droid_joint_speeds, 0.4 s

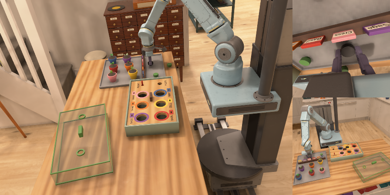R joints 38 35 11 115 -22 36 -28, 461 -228 37, 0 0 -100, 1 -100 0, 31. Torso joints 468. Base. Camera 433 1175 760, 5 -82 -57, -99 2 -11

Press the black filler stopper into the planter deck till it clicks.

[-0.24, -0.29, 0.10, 0.29, 0.00, 0.00, 0.36, 0.70, 0.001, 0.000, 0.000, 0.000]
